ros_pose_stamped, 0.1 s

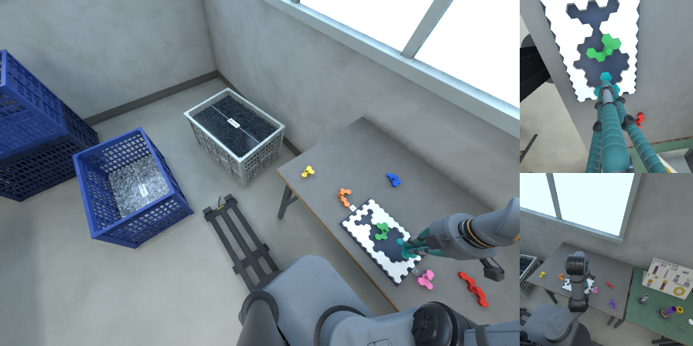R 424 2 878, 0 0 -100, 84 54 0, 12. Base. Camera -20 222 1504, 30 40 -86, 80 -60 0
pose: {position: {x: 0.4235, y: 0.0024, z: 0.8782}, orientation: {x: 0.479, y: 0.878, z: 0.002, w: 0.000}}
gripper: {position: 0.0120}
base: {forward: 0.0000, left: 0.0000, turn_left: 0.000}

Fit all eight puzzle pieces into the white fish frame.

pose: {position: {x: 0.4203, y: -0.0052, z: 0.8702}, orientation: {x: 0.460, y: 0.888, z: -0.002, w: 0.000}}
gripper: {position: 0.0000}
base: {forward: 0.0000, left: -0.0001, turn_left: 0.000}
